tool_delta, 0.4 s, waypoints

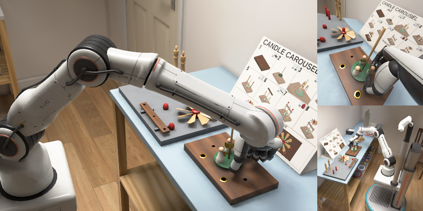R 242 752 891, -19 97 13, 55 -1 84, 22, tips 24 36 155, 24 97 156, 9 62 104, -14 57 92, -31 56 83. Base. Camera 1609, 0 53 85, 100 0 0

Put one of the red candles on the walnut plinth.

R499502491500500502501t500500500i499500500m500500502r500500501l501500502 B500501500
